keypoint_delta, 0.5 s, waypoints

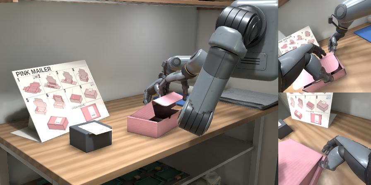R 75 418 1521, 5 74 -67, -88 35 32, 31, tips 17 22 124, 26 71 125, 6 70 124, -15 71 121. L 159 338 1397, 0 96 29, 84 16 -53, 74, tips 17 -1 124, 28 -91 125, 6 -92 125, -17 -92 121. Base. Camera 1292, 0 23 97, 100 -1 0

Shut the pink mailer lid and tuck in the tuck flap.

R502508498496502501504499498t499501500i500500500m500499500r500500500 L503514487463494543503480519t500495500i498522500m500508500r501506500 B500500500
